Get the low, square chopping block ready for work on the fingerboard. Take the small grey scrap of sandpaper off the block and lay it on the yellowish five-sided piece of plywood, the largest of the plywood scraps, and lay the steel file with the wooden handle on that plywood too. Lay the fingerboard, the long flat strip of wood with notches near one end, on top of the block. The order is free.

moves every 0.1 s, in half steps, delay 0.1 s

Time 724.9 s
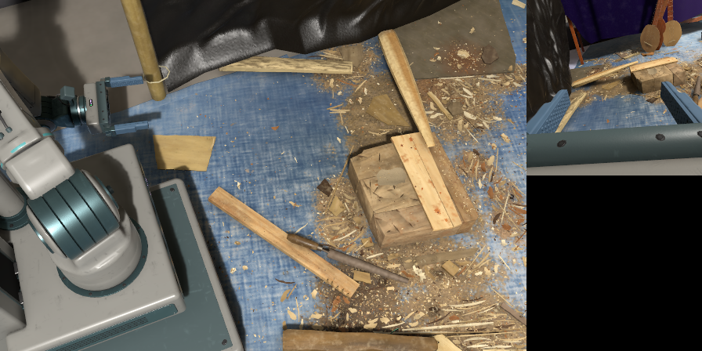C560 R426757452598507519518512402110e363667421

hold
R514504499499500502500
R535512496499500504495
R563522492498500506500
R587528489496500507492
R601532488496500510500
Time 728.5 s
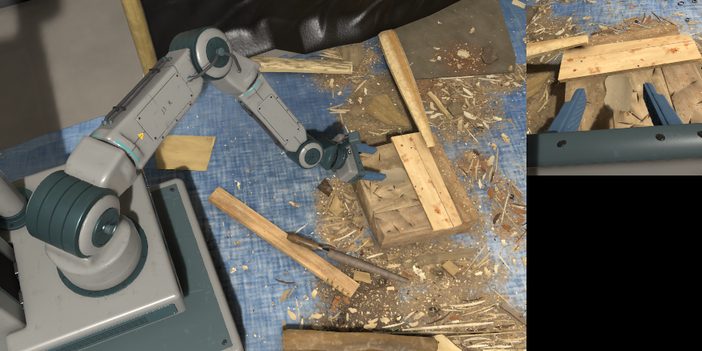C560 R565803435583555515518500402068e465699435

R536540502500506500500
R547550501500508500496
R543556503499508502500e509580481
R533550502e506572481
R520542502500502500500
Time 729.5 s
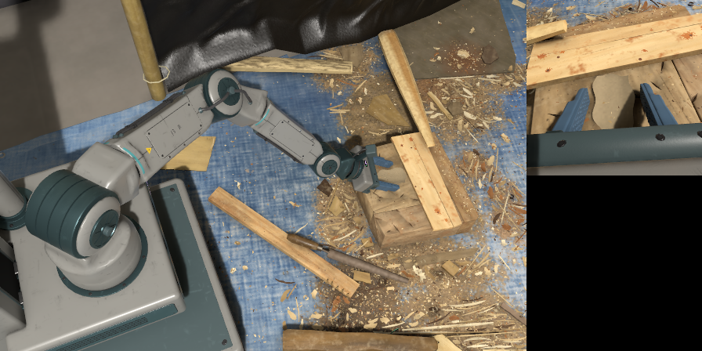C560 R576821436583555509511500401061e468723428

R500500500
hold
hold
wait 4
R496482499
R492464501
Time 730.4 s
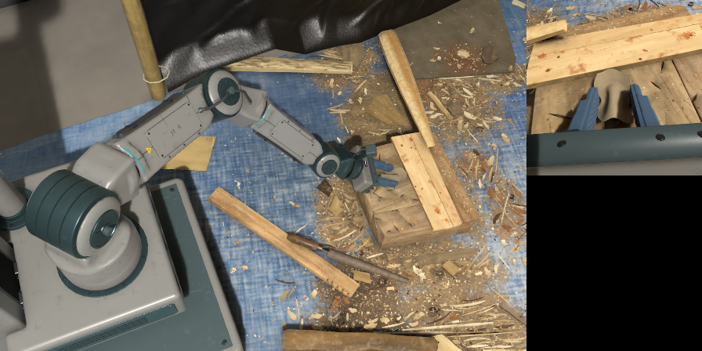C560 R576820435583555509511500401037e468721429

R489446501
R487446499
R490450499
R493466499e495462509
R497484497e496482505
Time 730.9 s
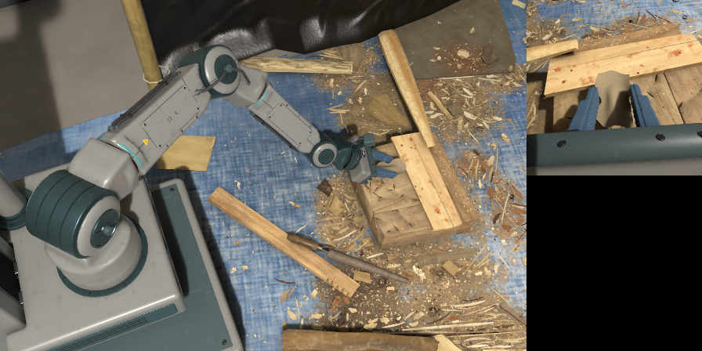C560 R574808435583555509511500401037e468709432

R498494499e502496501
hold
hold
hold
R476500509500498500500e484494510
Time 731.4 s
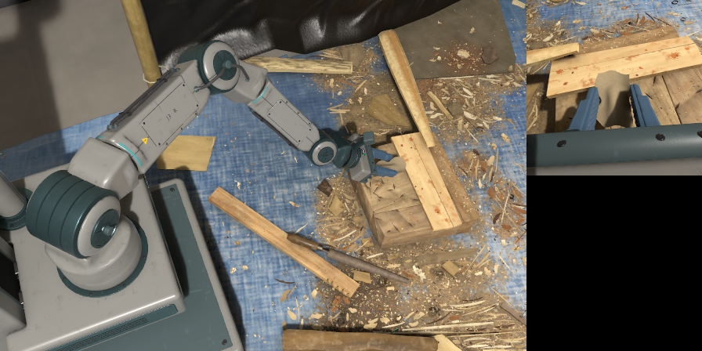C560 R573807435583555509511500401037e468707432

R449498516502496501500e466486521
R418496527500494503500
R401496531499494502500
R389498536499492502500
R386500533499492502500e413480533
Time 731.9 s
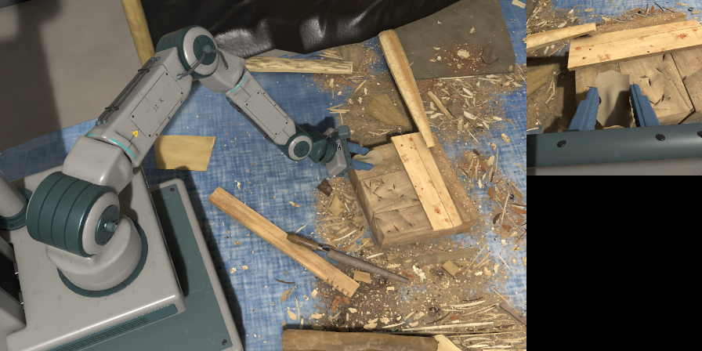C560 R556806441582556513516500401037e458702438

R387500532500492503500e411484529
R387502532500494503500e409490524
R386504530499494502500e409488519
R384508529499492502500e410490514
R387506529500492500500e410492509
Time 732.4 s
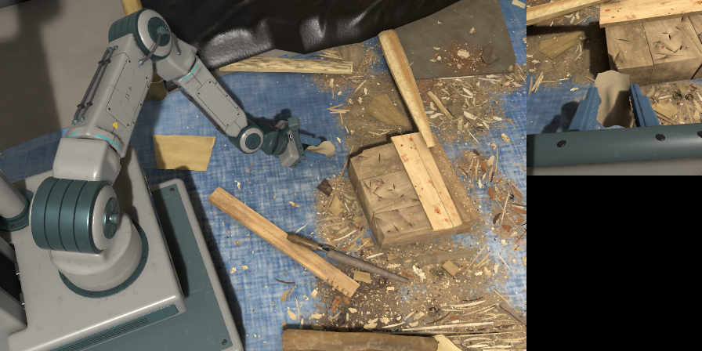C560 R524806450580557519523500403037e431697445

R385516525500494503500e405500505
R385508525500494503500
R384516523499492502500
R385512525499492502500
R385518522499494502500e408506486
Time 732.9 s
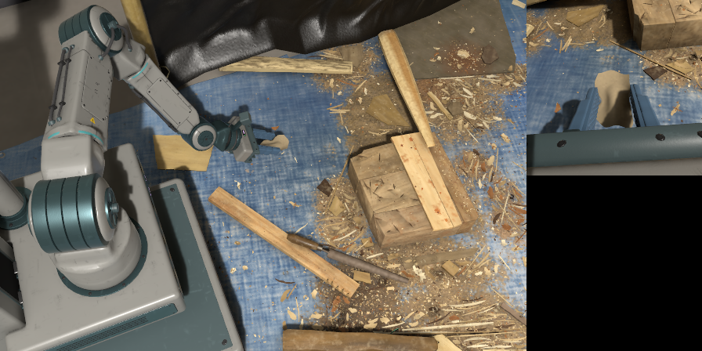C560 R497809456578558523529500404037e412697445

R387518520499494502500e405510481
R385520519499492502500e406510476
R385520519499492502500
R386522517500494503500
R385524516500494503500
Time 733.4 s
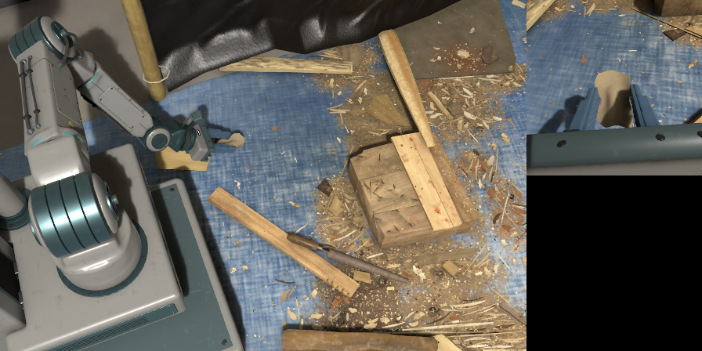C560 R465815462575560528535500406037e385699439

R387524513499494502500
R390524513499494502500
R399524512499494502500
R421520511500494500500e468510482
R447514506e475510486
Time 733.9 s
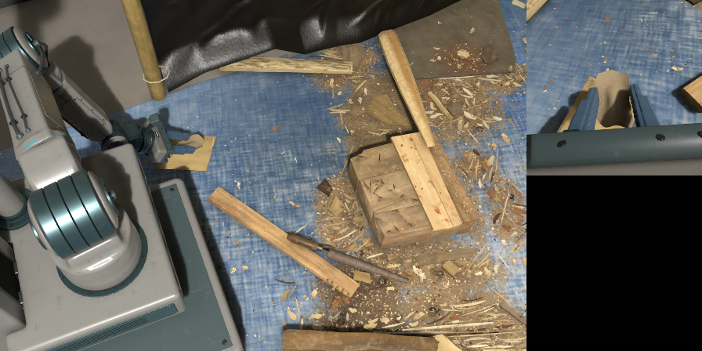C560 R440820465573561531540500408037e376699435

R473508503
R490502502
hold
hold
R507516504
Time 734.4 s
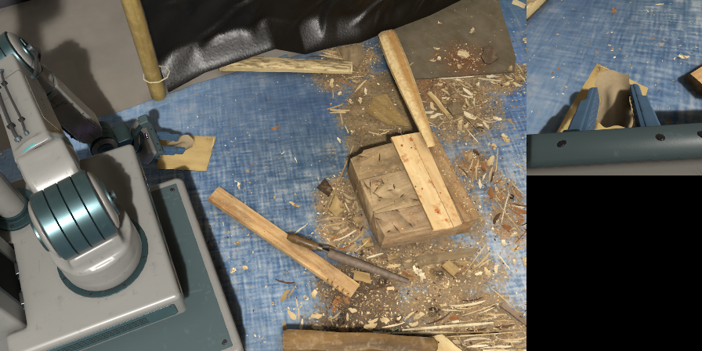C560 R435822466573561532540500409037e372701433

R513534506
R519554509
R521560513
R516554509
R509542505
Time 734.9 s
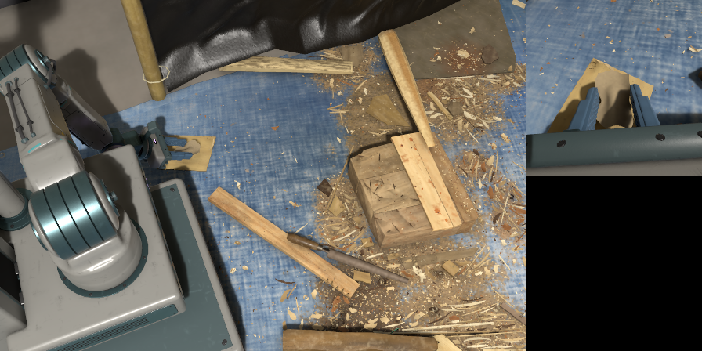C560 R439833468573561532540500408037e376710434

R503532503
R502526501500500500517
R500514500
hold
hold
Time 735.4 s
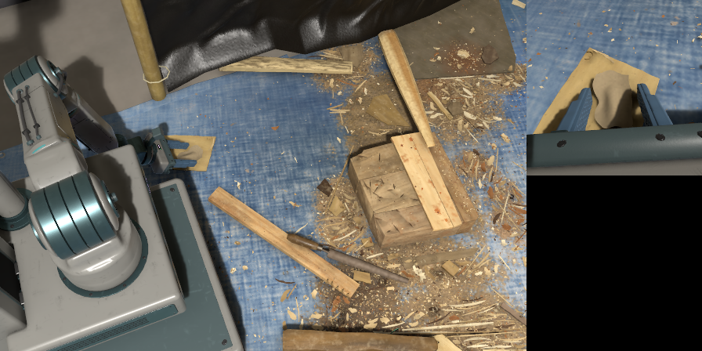C560 R440839468573561532540500408054e379718434

hold
hold
R496478499
R494452498
R500424494502502501500
R514412491500506500500
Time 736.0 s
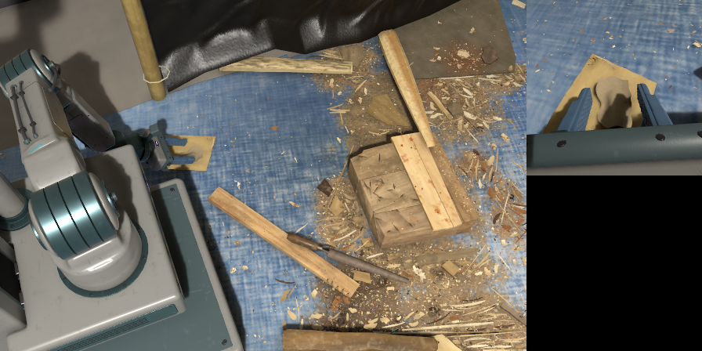C560 R439831467573561532540500408054e377710434

R545416489500512500500
R576432486499518502500
R598452485500522500500
R604464485500524500500
R606472482500524500500
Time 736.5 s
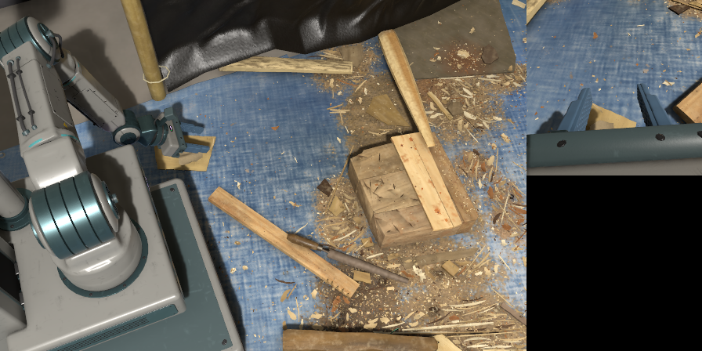C560 R455816464576561522528500404054e382696438

R605474475500524500500
R602480459498524499500
R596486445500524500500e552498514
R591494433500524500500e549506511
R584498425500522500497e543514511
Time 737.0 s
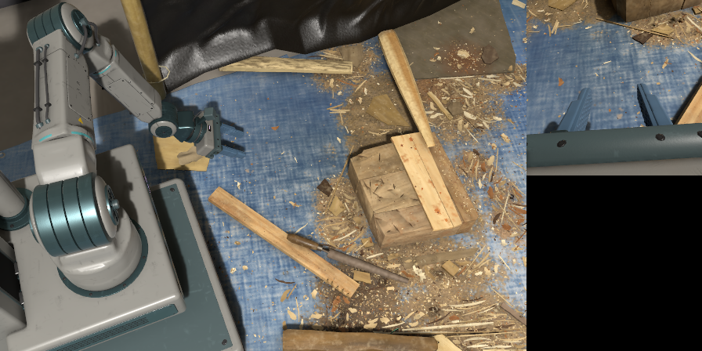C560 R481810454579561505507500400054e399693443

R578504417500522500500
R572504414500522500500
R568510410500522500500
R566510409500520500500
R563512407500518500500
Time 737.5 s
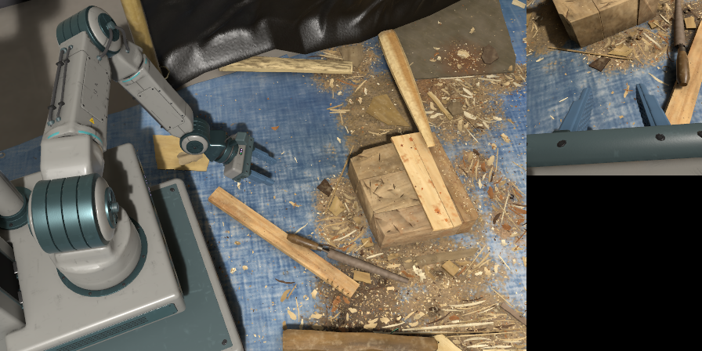C560 R502812430578561489485500401051e413699446

R560512404500518500500
R555514404500518500500
R555514404500518500500e579520495
R549516407500518500500e576518492
R545514415500516500500e574520488
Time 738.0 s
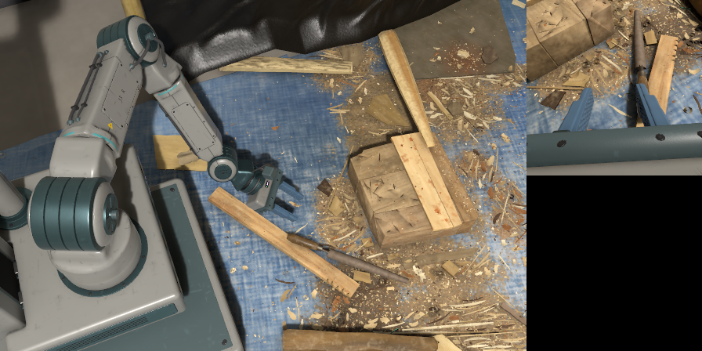C560 R515815408576561477471500404051e428703445

R534510434500512500500e560510489
R524508454499508502500e539508492
R511504478e520502496
R504502493500502500500e507502498
hold
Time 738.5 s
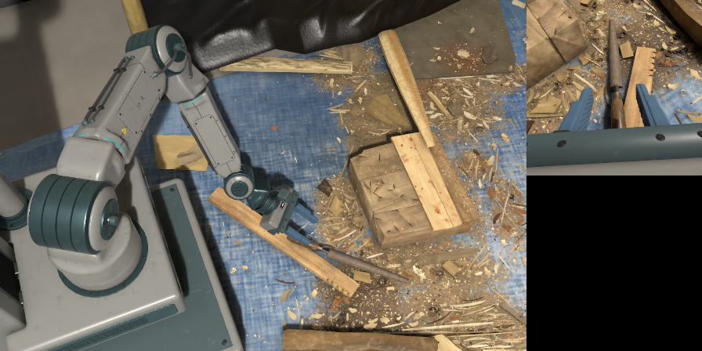C560 R521817395573562471464500407051e442706443

hold
R511516496500500500495
R524536491500500500490
R534556485e529558483
R537564485500500500497e527566478
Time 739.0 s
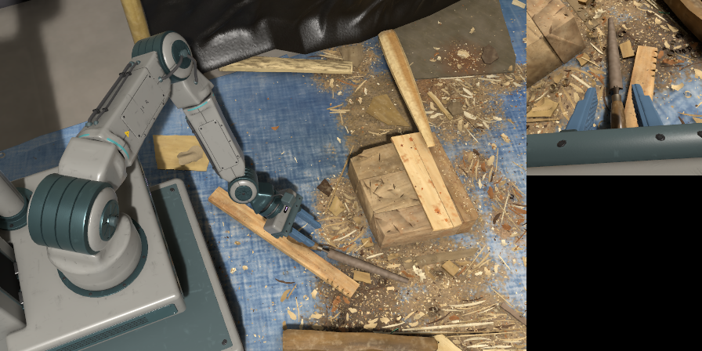C560 R524822394573561471463500407041e444710442

R533562486e521562479
R524552491e517552480
R515540495e510540485
R511528496e508528488
R506516500e504518493
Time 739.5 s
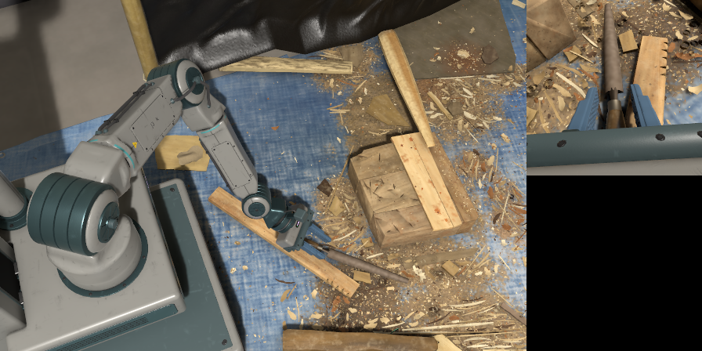C560 R531836391573561471463500407038e449724437

R501506498500500500497e503506497
hold
R500500500500500500465
hold
hold
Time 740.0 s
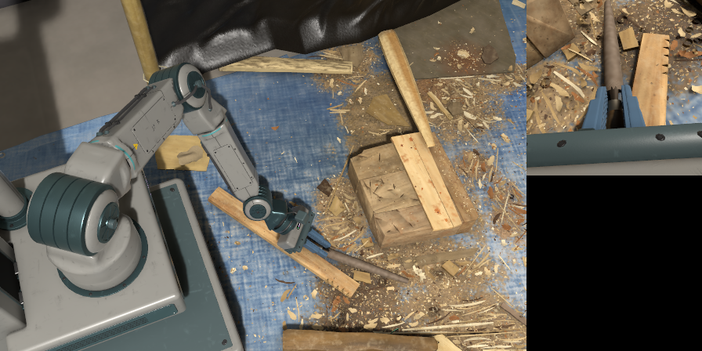C560 R531837391573561471463500407016e449726436

hold
hold
hold
R500478500500500497500
R499452502498500493500e478476516
R499422502496500489500
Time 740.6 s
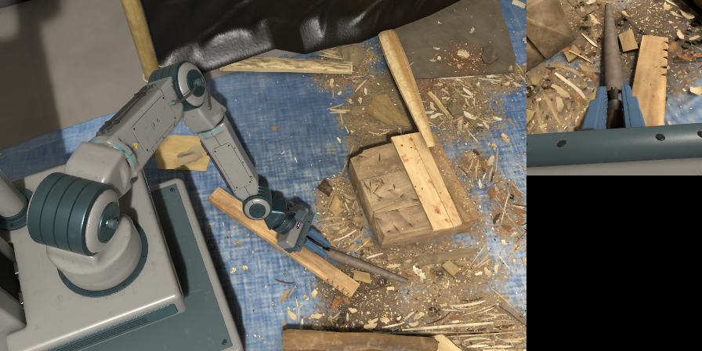C560 R531834391574561471463500407016e449725436

R496406502495500488500
R494398500495500488500
R493408502495500490500e466440521
R496430502e471454515
R499452502498500496500e482470508
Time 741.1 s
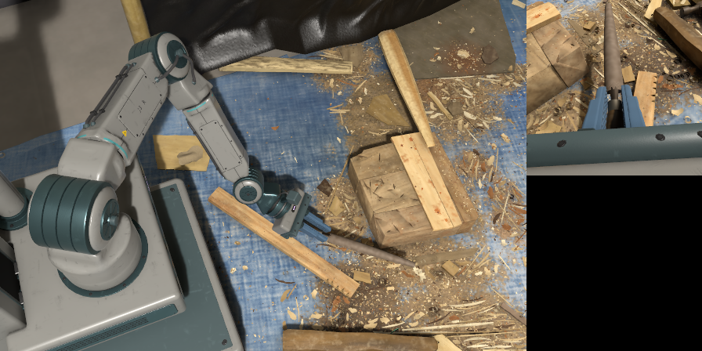C560 R530812392579553469463500407016e442711442

R499474502
R498490499
hold
hold
hold
R486498522500494500500
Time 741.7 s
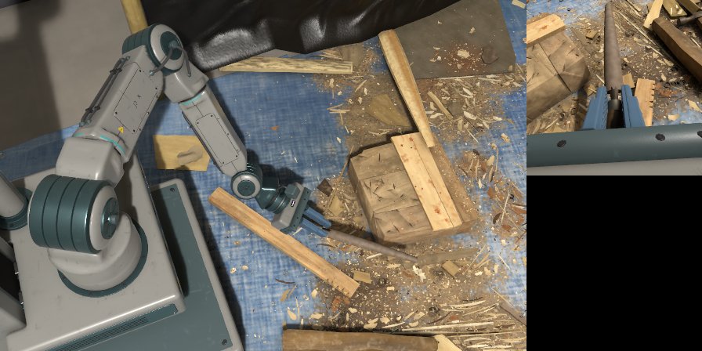C560 R530807392580552469463500407016e440707443

R472498547500488500500
R457496577500480497500e437492511
R448494590500476497500e421492511
R439494600500474500500e416486508
R436496601500472500500e418482505
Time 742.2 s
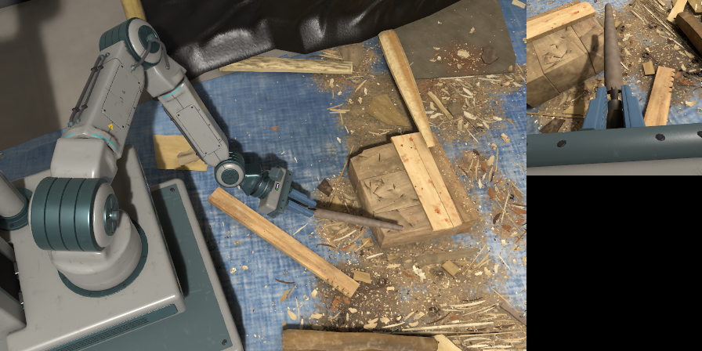C560 R520806408584551481477500403016e429705445

R433498601500472500500e419486501
R430498598500470500500e422486498
R427498598500470500500e427486495
R424500596501470498500e430492492
R421500593501470498500e430492489
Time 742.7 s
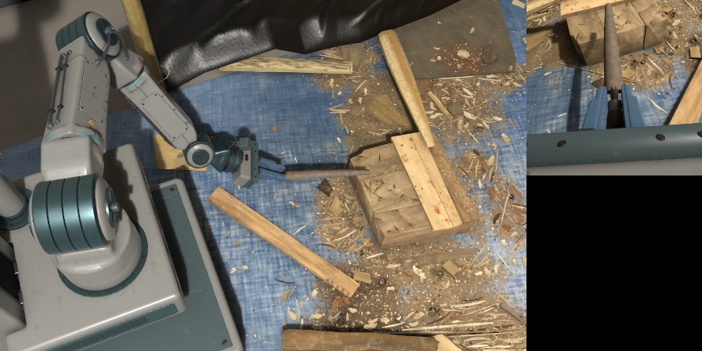C560 R501806436585552505506500400016e406700445

R417500589500468500500e432496486
R412502585500468500500
R407508578500466500500
R403508572501466498500
R397510564501466498500e435502477
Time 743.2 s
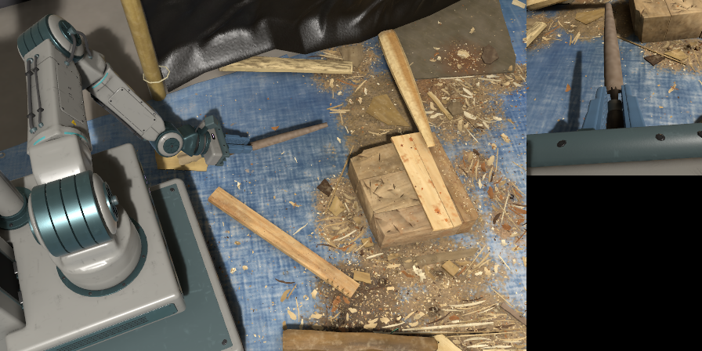C560 R481807456581552527531500405016e392699442

R391512551500466500500e433508473
R388516537500464500500e433508470
R384520520500466500500e435514467
R383524509500466500500e434518463
R383522504500466500500e434516460
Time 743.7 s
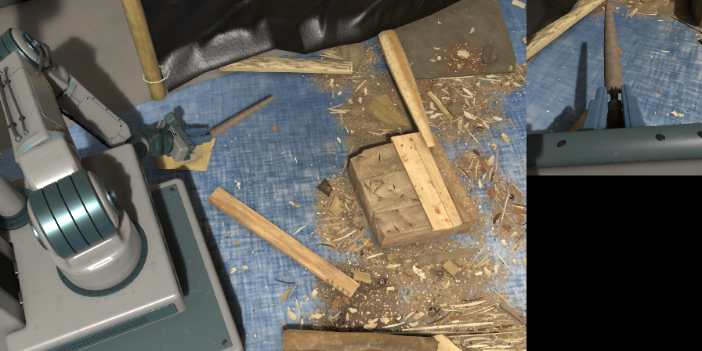C560 R449812466568552552561500421016e372701433

R382524501500468500500e436518457
R385534501501470498500
R397544500501472498500
R425564498500478500500
R455576500500486500500e508568491
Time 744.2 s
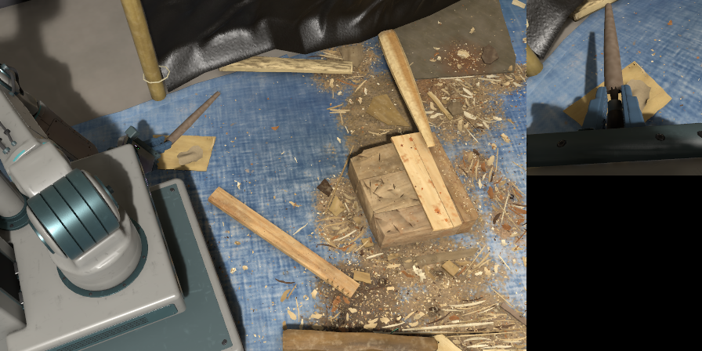C560 R424821466554551567578499438016e361707424

R482578500e530564508
R496568502
R502552501
R500536500502500501520
R500518500
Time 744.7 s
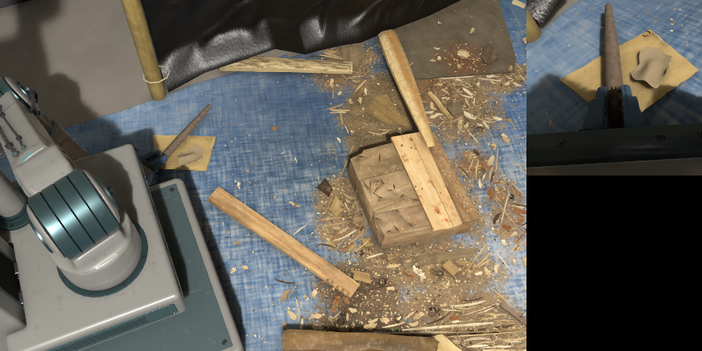C560 R420839467551551569580500441021e365724424

hold
hold
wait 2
R500476500499500502500
R503450500496500502500
R510422501495504503500
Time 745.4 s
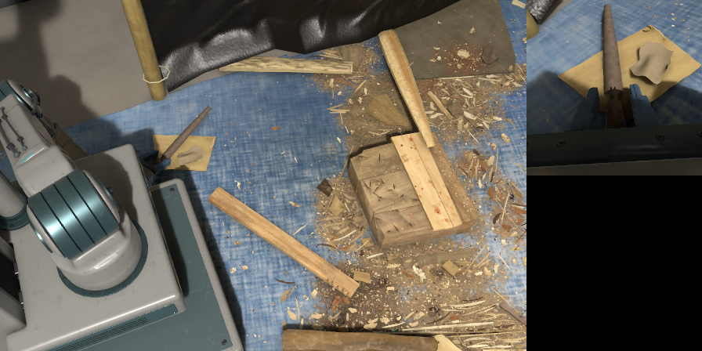C560 R420837466550552569581500441036e365719425

R520412499495510503505
R538420499496522505500
R558442498497532503504e526436525
R569464497499538502500e528458522
R569474494499540502504
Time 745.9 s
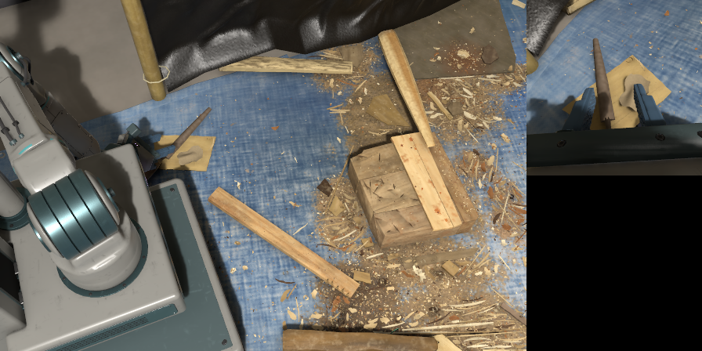C560 R428819466558556559572500430045e368702430

R569480494500540500500
R568482493500540500505
R567486484498538499500
R566488476499538502504
R564490466499540502500
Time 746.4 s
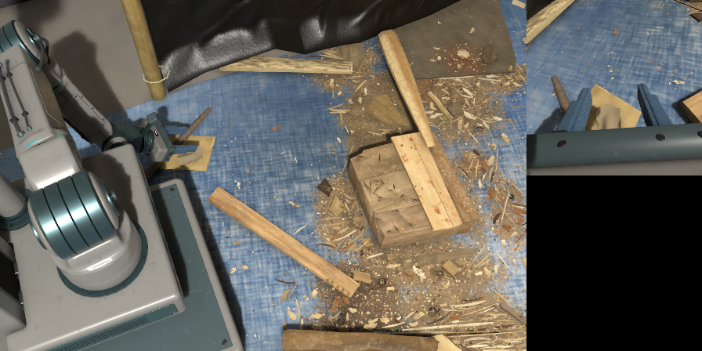C560 R445814464574557536543500410054e378696436

R564494460500540500504
R562498451500538500500
R562500445499538502504
R561502439499540502500
R559506435500540500504
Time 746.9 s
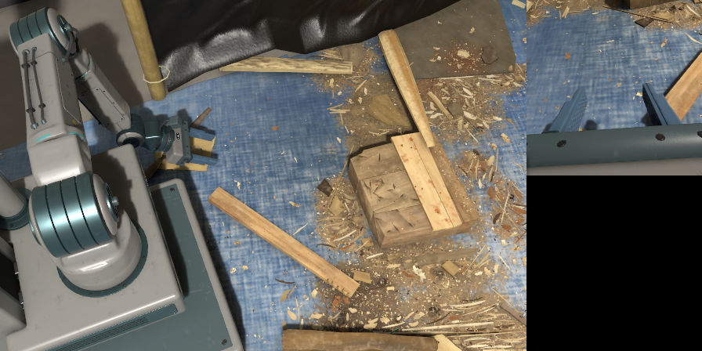C560 R461813453581558509510500401067e392693442

R559508429500538500500
R560508425499538502505
R559508421499540502500
R557510420500540500504
R555512416500538500500
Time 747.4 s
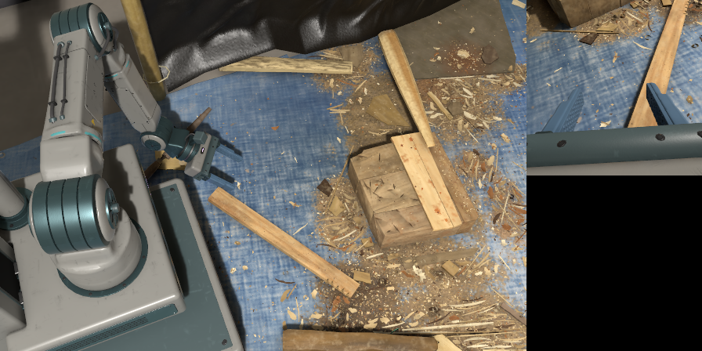C560 R478815432578558477472500404080e414695446

R555514413500538500504
R554514414502538501500
R549514420502534501500
R537510437499526502500
R524508457499518502500
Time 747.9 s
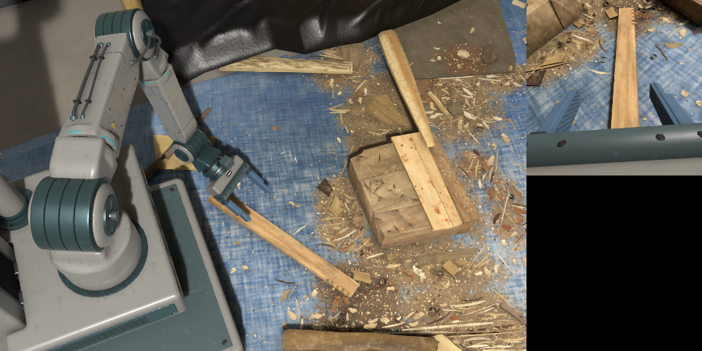C560 R491819411567559454443500418084e433698445

R513504479500510500500
hold
hold
hold
hold
R505516497
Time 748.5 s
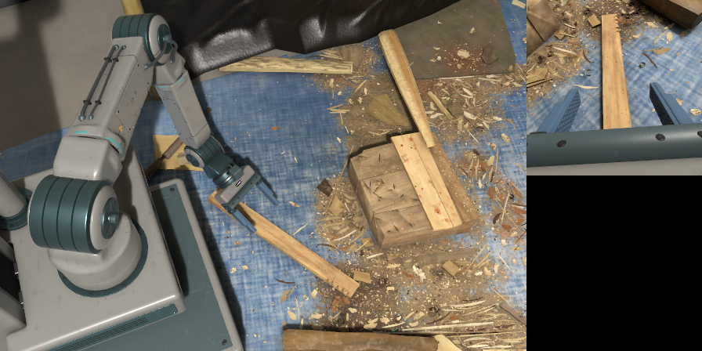C560 R493819407564559450438500421084e436699444

R514534493500500500493
R522554487
R524562484500498500497
R523562483
R518554489
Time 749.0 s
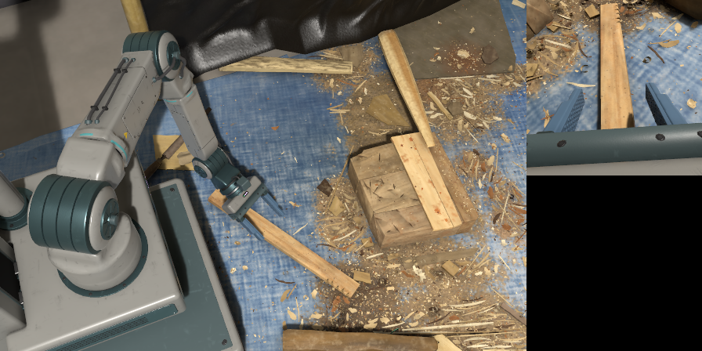C560 R497831404564558450439500421074e439709443

R512542492
R508532494
R505516497
R501506498502500501497
R500500500502500501497
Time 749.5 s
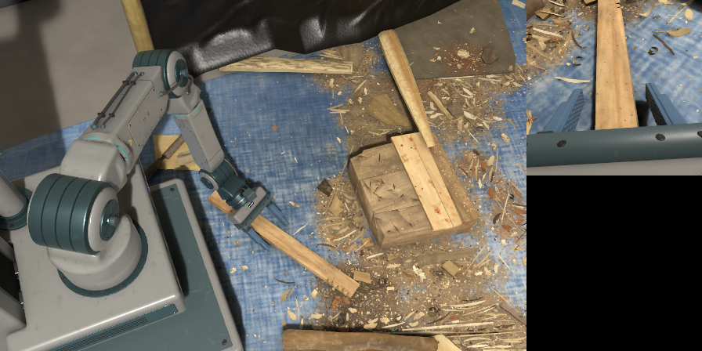C560 R500839402564559451439500421074e441719440

R500500500500500500460
R500500500500500500460
R500500500500500500460
R500500500500500500490
R500500500500500500490
R500500500500500500490
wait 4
R500480500
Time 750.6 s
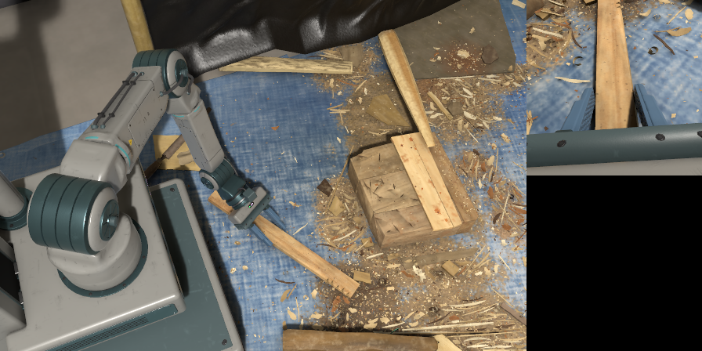C560 R500839402564559451439500421047e441719440

R500458500
R502430501
R500416500
R500410500
R500418500
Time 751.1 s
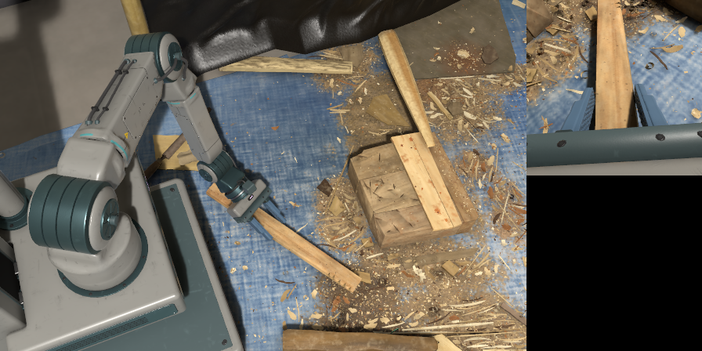C560 R500825402564559451439500421047e438703444

R500436500
R500456500
R500478500
hold
hold
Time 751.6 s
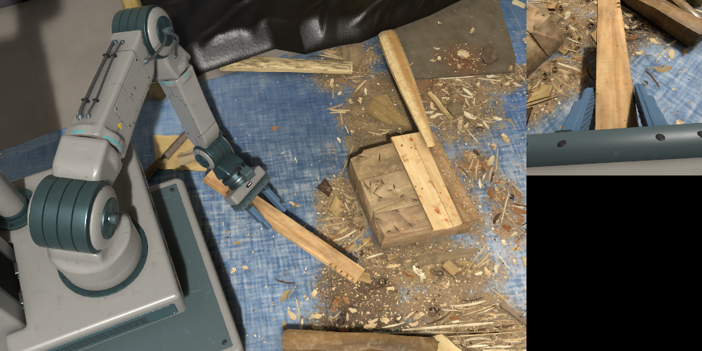C560 R500813403564559451439500421047e437694444

hold
R504498501
R523492507498496499500
R546484514498494499500
R572476524500490497500
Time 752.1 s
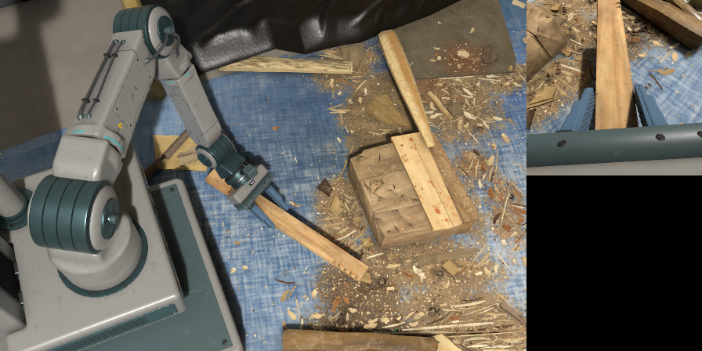C560 R503812403565558451440500420047e438694444

R591472529500488497500
R603472534498488496500
R609474534498488496500
R609478534498488496500
R607482535498486496500
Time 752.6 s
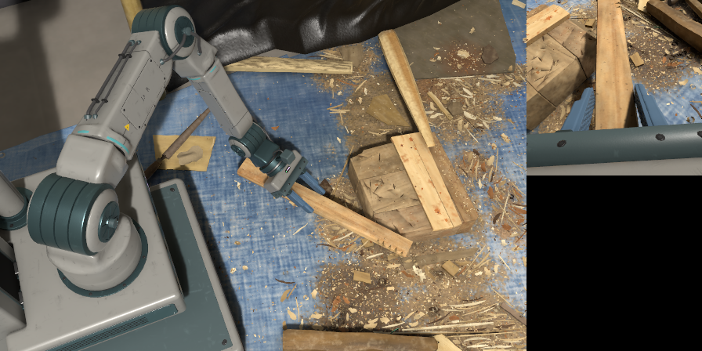C560 R530805412571556458449500414047e451692441

R609488534498486496500
R610492535500488497500
R610494535500488497500
R609496537500488497500
R607500535500488497500
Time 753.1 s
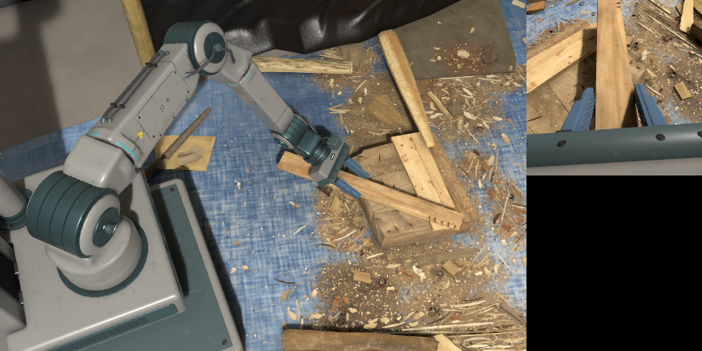C560 R555803420577554465458500409047e463696436

R606504534500488497500
R599514533500488497500
R584526528500490500500
R552542516500494500500
R520552507
